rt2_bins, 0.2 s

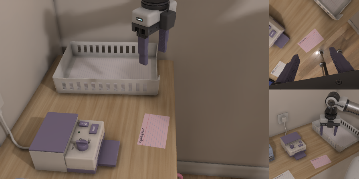R 632 292 227, 0 0 -100, 20 -98 0, 69. Camera 198 710 567, 62 -51 -60, -64 -77 0

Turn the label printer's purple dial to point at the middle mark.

0 126 168 124 129 127 153 127
